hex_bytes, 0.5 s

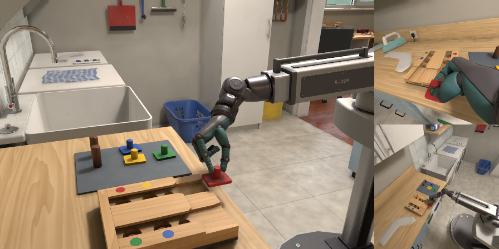R 72 379 667, 24 70 -67, -94 0 -33, 0, tips 15 34 122, 16 63 122, 7 32 70, -8 28 65, -17 31 57. Base. Camera 1339, 0 38 93, 100 0 0

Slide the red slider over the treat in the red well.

77A82886A80D7BF7E5FFF81180E7FC80080080080080080080280D7F8800800800800800800
